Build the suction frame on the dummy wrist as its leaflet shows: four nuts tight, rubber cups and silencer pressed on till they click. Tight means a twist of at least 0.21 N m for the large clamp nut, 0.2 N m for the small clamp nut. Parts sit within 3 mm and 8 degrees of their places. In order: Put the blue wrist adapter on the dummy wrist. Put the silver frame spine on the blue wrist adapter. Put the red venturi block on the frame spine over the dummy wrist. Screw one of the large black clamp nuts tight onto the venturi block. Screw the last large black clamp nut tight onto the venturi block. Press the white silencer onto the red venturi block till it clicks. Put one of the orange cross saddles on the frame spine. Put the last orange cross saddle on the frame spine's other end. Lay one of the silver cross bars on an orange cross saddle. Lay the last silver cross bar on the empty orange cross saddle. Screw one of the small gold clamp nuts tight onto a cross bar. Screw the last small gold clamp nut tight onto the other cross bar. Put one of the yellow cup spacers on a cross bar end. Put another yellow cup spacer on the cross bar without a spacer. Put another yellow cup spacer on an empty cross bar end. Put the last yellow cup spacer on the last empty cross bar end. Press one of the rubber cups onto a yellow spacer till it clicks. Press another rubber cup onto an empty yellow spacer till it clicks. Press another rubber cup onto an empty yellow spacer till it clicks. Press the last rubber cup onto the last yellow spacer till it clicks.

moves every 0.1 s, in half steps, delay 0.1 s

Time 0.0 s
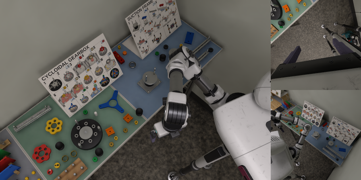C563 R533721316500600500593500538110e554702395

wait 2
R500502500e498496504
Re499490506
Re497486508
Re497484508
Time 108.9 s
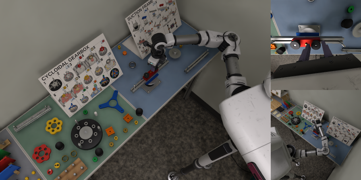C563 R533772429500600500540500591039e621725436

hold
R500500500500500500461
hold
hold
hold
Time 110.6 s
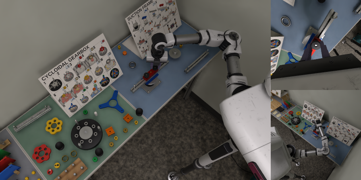C563 R533772429501600500597499474028e622721435

R498500500500616502500e502496500
R498500500500616502500
R496502500502618502500
R496502500502618502500
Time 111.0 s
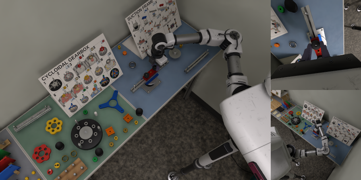C563 R533772429501600500546500411028e622719435

R496502500502618502500
R496502500502616502500
R496502500502616502500
R496502502502618502500
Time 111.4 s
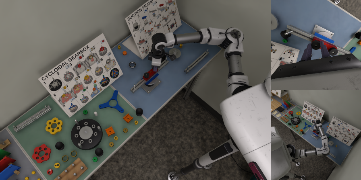C563 R533772429501600499456500410028e622716435

R496502502504618500500
R496502502504616500500
R496502502504616500500e496484497
R496502502502618500500
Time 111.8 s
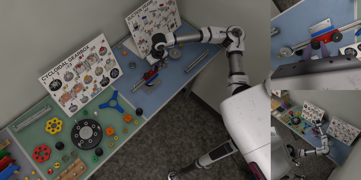C563 R533772429501600500407501463028e622712434

R498502504502618500500
R498502504502618500500
R498502504502618500500
R498502504502616500500e497478494
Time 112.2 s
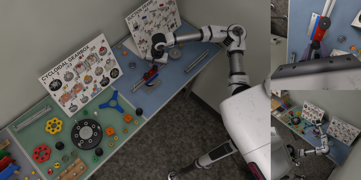C563 R533772429500600499416501554028e622708433

R500502504502608500500
R500502502502570500500
R500502502502530500500
hold
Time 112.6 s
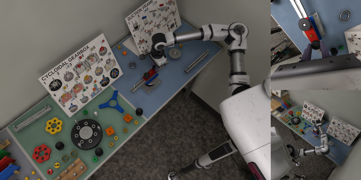C563 R533772429500600499453501588028e622705432

hold
R500502502502500500510
hold
hold
